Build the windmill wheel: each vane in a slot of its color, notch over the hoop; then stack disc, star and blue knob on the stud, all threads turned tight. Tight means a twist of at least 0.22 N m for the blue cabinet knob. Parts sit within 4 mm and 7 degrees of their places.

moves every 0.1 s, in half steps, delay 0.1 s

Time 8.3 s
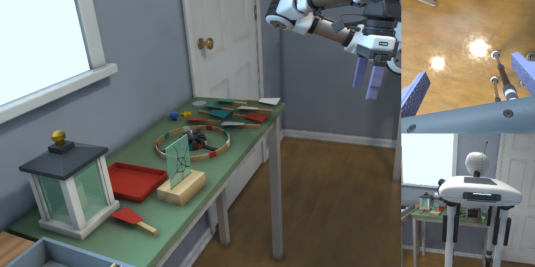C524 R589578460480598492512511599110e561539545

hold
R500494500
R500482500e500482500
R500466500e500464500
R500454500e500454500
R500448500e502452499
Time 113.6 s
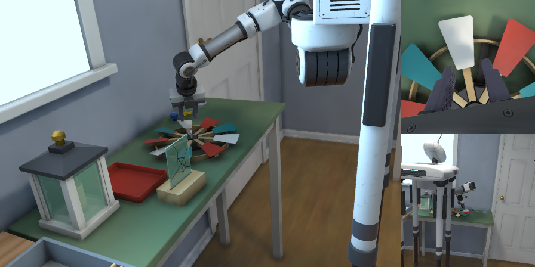C524 R480624568493591542598500519044e568535546

R511502598508500501500
R513504599510502503500
R513506599510502503500
R511506601508502501500
R511506601510502503500
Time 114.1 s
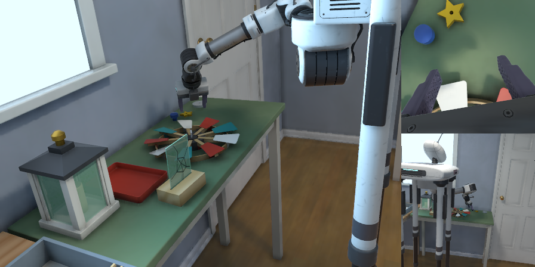C524 R484624594492587548598500517076e570539547

R511506601511502502500
R513508599511500502500
R511508598510500503500
R511510593508502501500
R508510583508502501500
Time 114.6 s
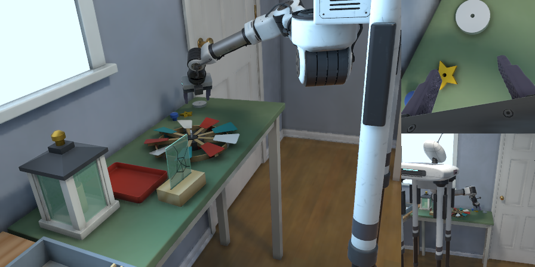C524 R487626621491583556599500516076e567547548

R506510567
R504508546506500501500
R502504526
R499502508
hold
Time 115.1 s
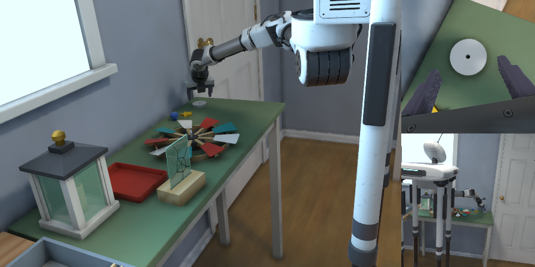C524 R489629637491580560599499515076e562553549

hold
R500500500
R499506506
R498518514
R496532522
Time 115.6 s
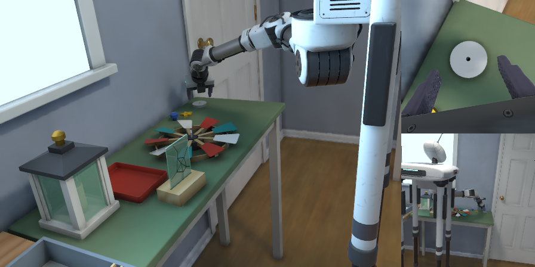C524 R489630638491580560599500515076e561554549

R494542529
R494540529
R495530521
R498516514
R499506506500500503500
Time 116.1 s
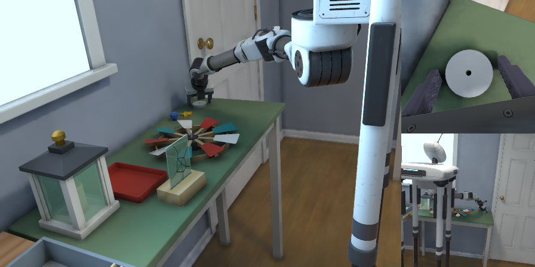C524 R488639645491580560599499515076e553563548

hold
R500502500500500500500
hold
R500502500500500500460
R501502502500500500460
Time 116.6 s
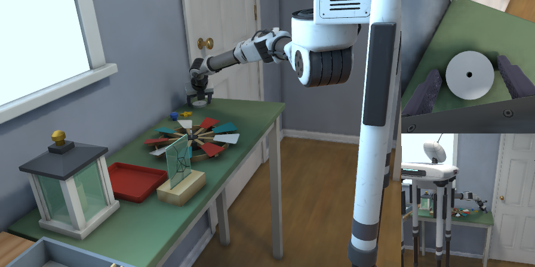C524 R488639645491580560599500515076e552564548

R501502502500500500460
R498502501498500501460
R497502500498500501460
R499502498500500500490
R499494498500498500490
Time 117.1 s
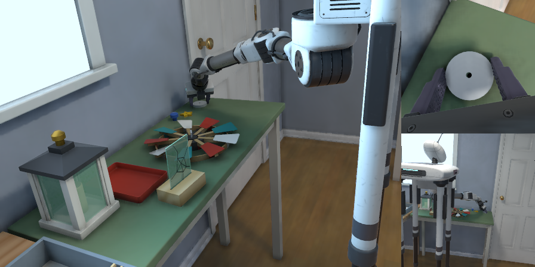C524 R488639645491580559599500515060e552565548

R500480500501500502490
R499464488501500502500
R499456464
R497458438
R497472414e547442503
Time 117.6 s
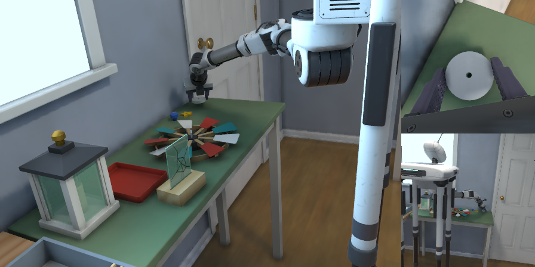C524 R487632640490580560599500516060e557559549

R496482399e542444500
R497488396e536450496
R494488396497500500500
R494490396
R494490396
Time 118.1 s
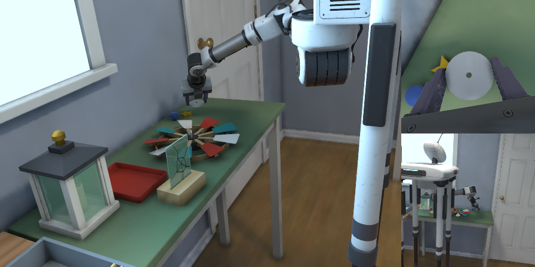C524 R486627613490580559599500516060e568545548

R494490396
R494488396
R494488396
R494488396e491474494
R494490396
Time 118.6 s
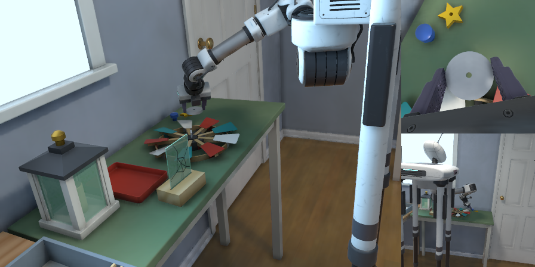C524 R484624585490580559599501516060e571538547

R493490394
R493492394
R493496401
R494502410
R495506427
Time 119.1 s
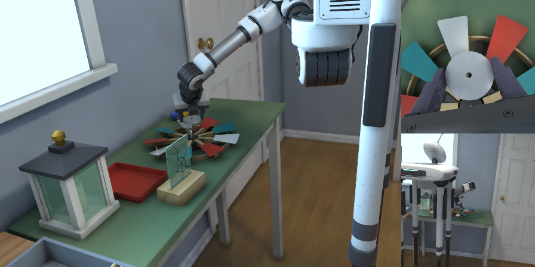C524 R482622557490580559599501516060e566534546

R495508449
R498508470499500498500
hold
hold
hold
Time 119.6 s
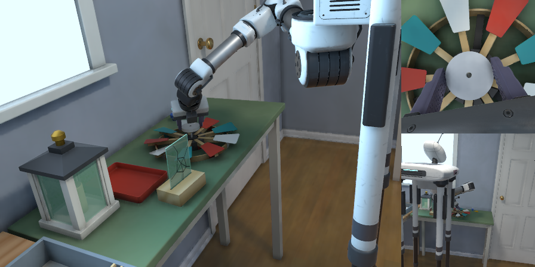C524 R482624548490580559599500516060e561536547

R501510502
R500520503
R498526501e486512501
R500526500
R500524500
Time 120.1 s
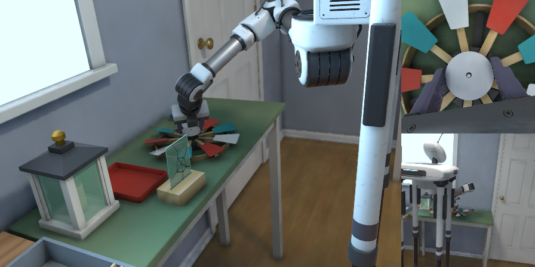C524 R482628548490580559599500516059e560538547

R500520500
R500510500
hold
hold
R500500500500500500512
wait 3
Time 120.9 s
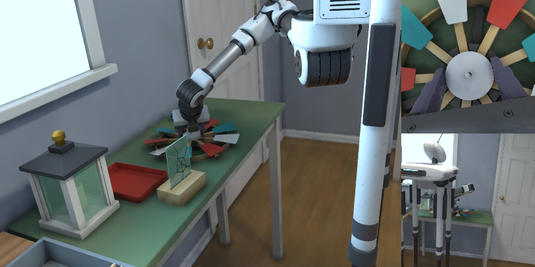C524 R482632548490580559599500516059e559541547

hold
hold
hold
hold
R500494497
R503480490
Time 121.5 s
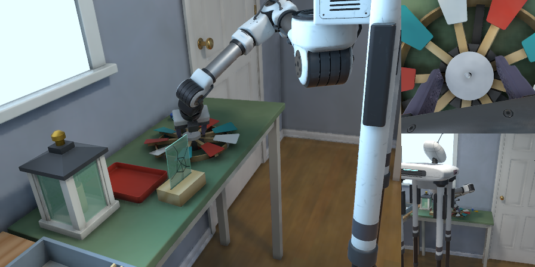C524 R482632548490580559599500516071e559541547

R500466500500502500500
R496458522500508500500
R491464553500514500500
R485482582500518500500
R481498600502522499500
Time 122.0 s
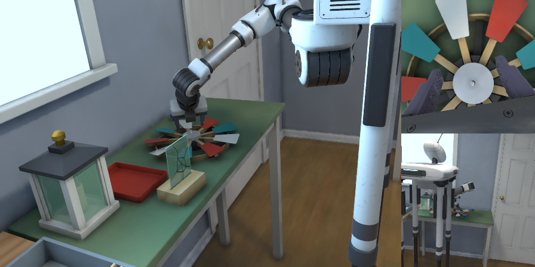C524 R481623552494580560599500510071e560536547

R482506604502524499500
R483508603500524500500
R483508603501524502500
R483508603501524502500
R482510604502524499500
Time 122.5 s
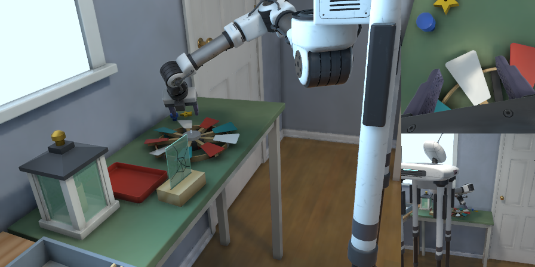C524 R477624580507580560599500488071e555542547

R483512599502522499500
R483514589501518502500
R487512571501514502500
R492510550503508500500
R494506529503504500500
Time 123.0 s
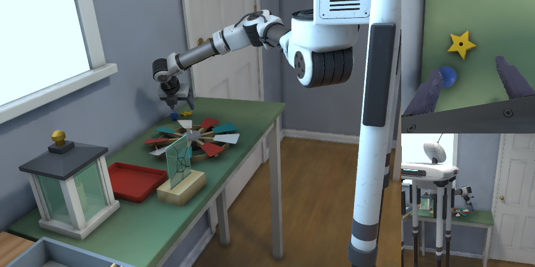C524 R473627605518580557595500469071e543551546

hold
R500500503500500500500
R500500500
hold
R500506503
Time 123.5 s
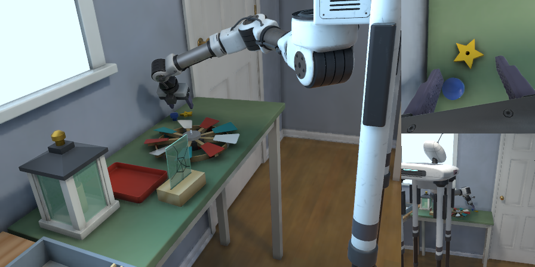C524 R472628609520580557595500468071e541553545

R503512508
R506522515
R506530523
R508534524
R506532523
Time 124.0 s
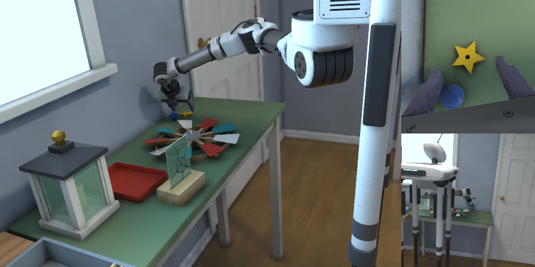C524 R473633612520580557595500468071e540556545

R506526518
R505520514
R503512510
hold
hold
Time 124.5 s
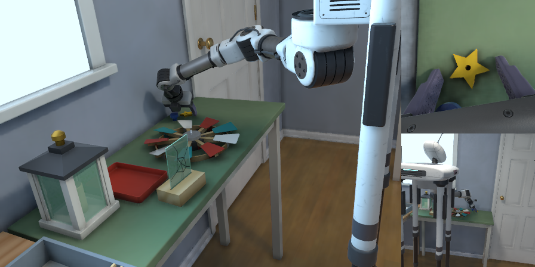C524 R474639617520580557595500468071e539561545

hold
R500502500500500500460
R500502500500500500460
R500502500500500500460
hold
R500502500500500500460
R500502500500500500490
R500494500500500500490
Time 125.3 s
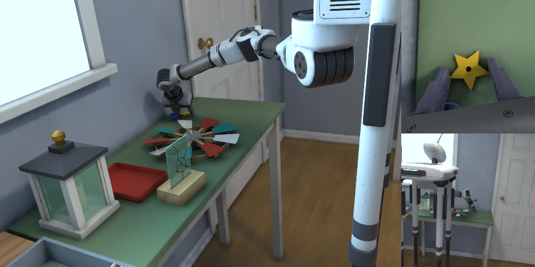C524 R474639617520580557595500468051e538561545

R500480500500500500490
R503464490500498500500
R506450471500496500500
R506448446498492501500
R507460421498486501500
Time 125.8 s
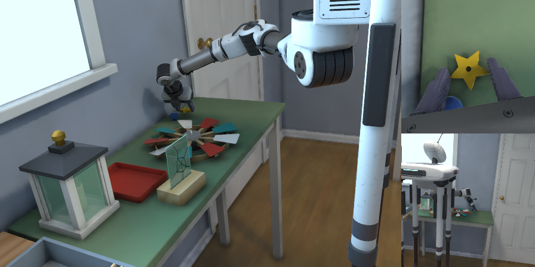C524 R475632614518579558595500469051e542556546

R511472406500484500500e551446505
R513478402499482498500
R514482399499482498500
R511484399499482498500
R511486399499480498500
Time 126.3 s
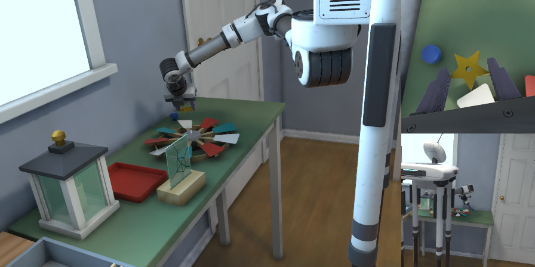C524 R477624590509580560599501484051e555542547

R511486399499480498500
R511486399500480500500
R511490399498482501500
R511500403497482500500
R508510413499484498500
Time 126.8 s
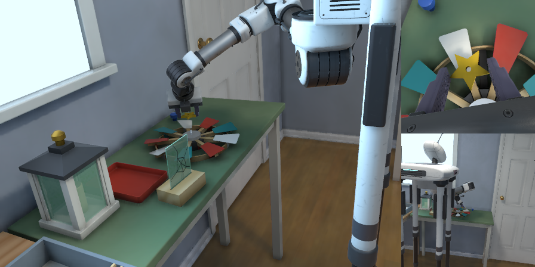C524 R480620562498580561600500503051e561535546

R507516431500488500500
R505516452500494500500
R503512473500496500500e490500500
hold
hold
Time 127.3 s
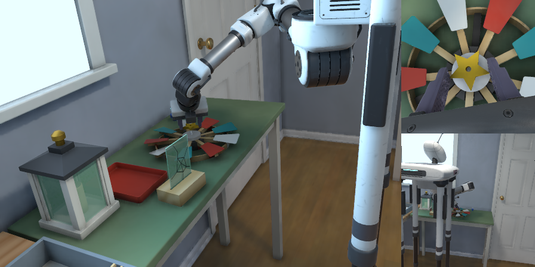C524 R482623546492580560599500512051e559536546

hold
hold
R497508500
R497516500
R498520501
R498518501
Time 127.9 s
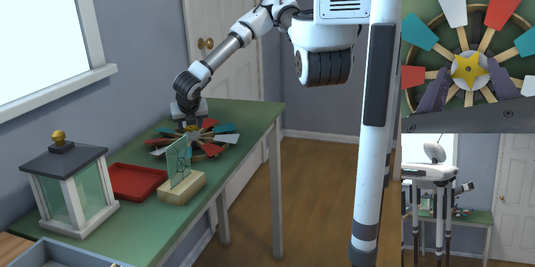C524 R482625546492580560599500513051e558537546

R500516500
R500514500
R500510500
hold
hold
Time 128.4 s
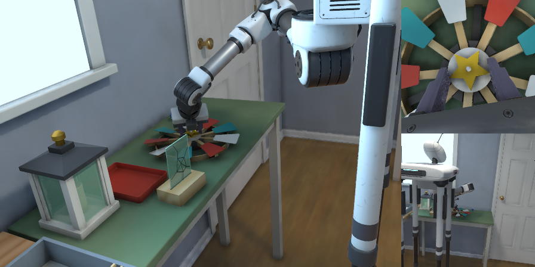C524 R482629546492580560599500513051e557540547

R500500500500500500512
hold
hold
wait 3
R500498500
R501488494
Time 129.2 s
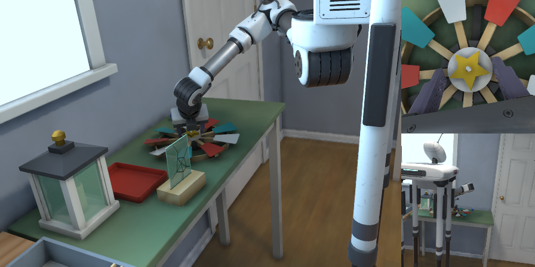C524 R482629546492580560599500513063e557540547

R501476492
R496464505497494500500
R492458526494486499500
R484470556494478499500
R479488577492470499500
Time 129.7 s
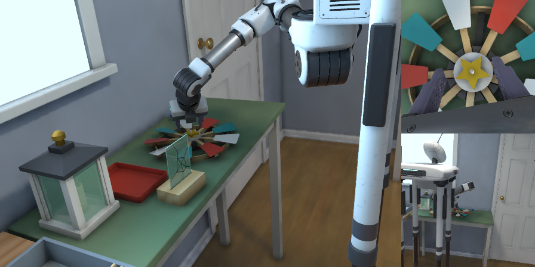C524 R481622547490581558598500517063e561534546

R476498586490468497500
R476502584490466497500e533496498
R477504581492466499500
R480504581493466497500
R481506580492466496500
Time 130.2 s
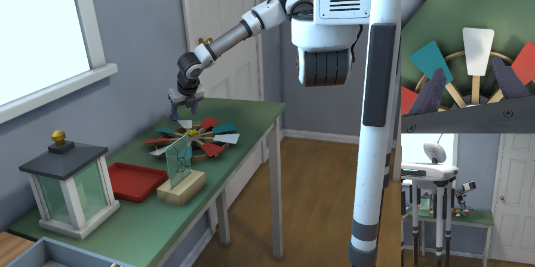C524 R475621569477586546589500545063e571533546

R480506581492466496500
R480506581494466495500
R480506581495466494500
R480510578495470494500
R483512572496474495500
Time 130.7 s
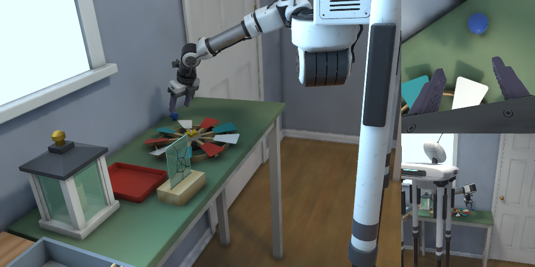C524 R470623591469590531571500571063e569540547

R489510553498480497500
R493508535499488498500
R494504516
R499502506502498499500
hold
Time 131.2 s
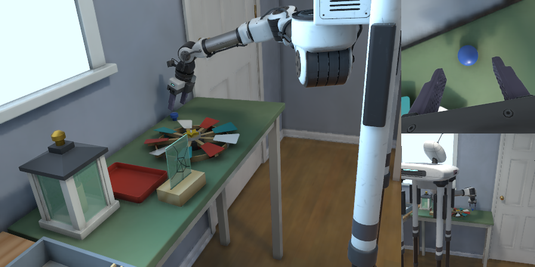C524 R467625604467592523559501581063e563550549

hold
R498510501
R494520505
R487532507
R484538509501500502500
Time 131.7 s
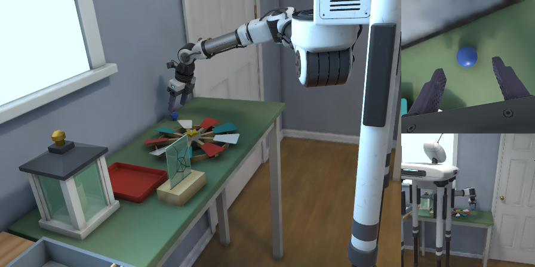C524 R466627605468592524559500581063e562551549

R487538509
R489532508
R490526507
R494518505
R497510502
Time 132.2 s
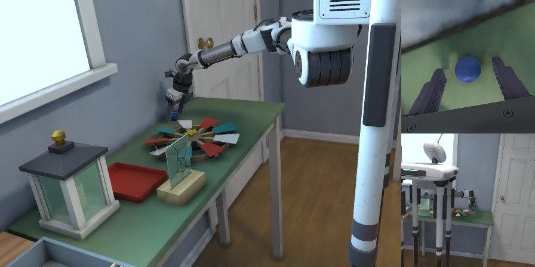C524 R463636607467591524559500581063e557557549

hold
R500500500
hold
R500500500500500500460
R500500500500500500460
R500500500500500500460
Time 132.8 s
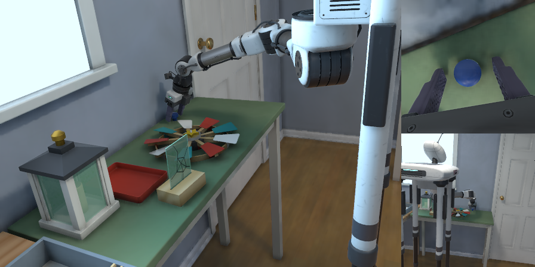C524 R462638607467591524559500581062e556558549

R500500500500500500460
R500500500500500500460
R500500500500500500490
R500498500500500500490
R500486500500500500490
R502470496
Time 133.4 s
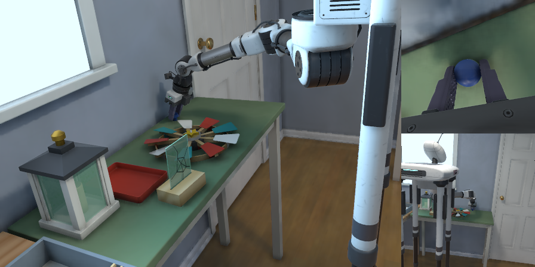C524 R462638607467591524559500581031e556558549

R508460477500496500500
R515456452498488501500
R522460428498480501500
R528468409500474500500
R530474402500472500500
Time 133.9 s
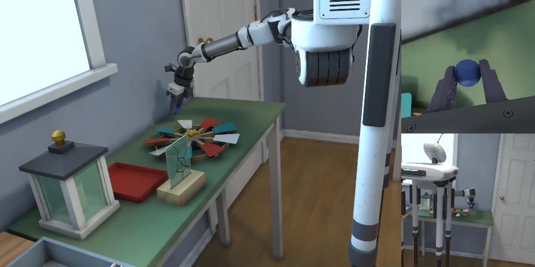C524 R465628598465591521552500585031e565550549

R531476399497470500500
R531476399497468500500
R531476399499468498500
R531478399500468500500
R531484399498470501500
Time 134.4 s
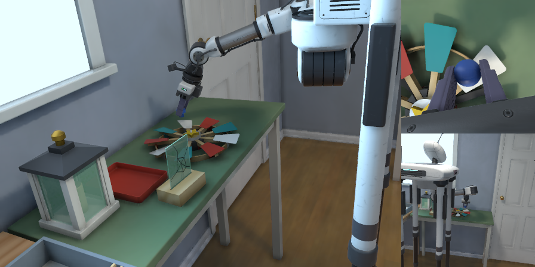C524 R473621571461591511527500596031e581541546

R529496407497472500500
R526508420499476498500
R517514441500484500500
R510516463500490500500
R504510482
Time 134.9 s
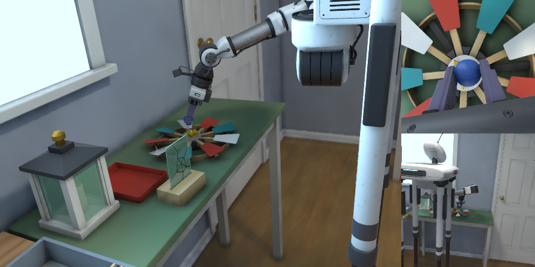C524 R480620548459591502504499600031e590539544

hold
R500500500
hold
hold
R503508500
R504514499
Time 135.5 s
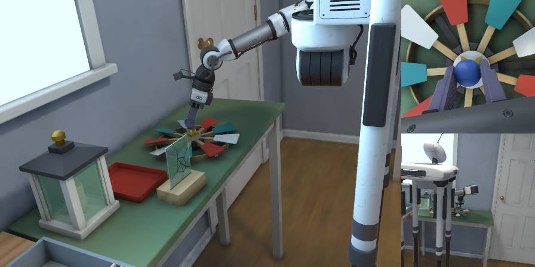C524 R481622546459591501502500600031e590539544

R502516499
R500514500
R500510500
hold
hold
R500502500500504500500
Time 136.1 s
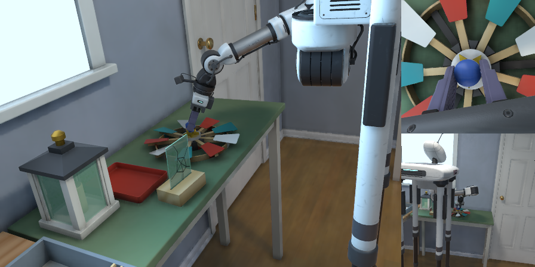C524 R481625546459591501502500600031e590541544

R500502500500510500500
R500502500500518500500
R501502502500524500500
R501502502500530500500
R501502502500534500500
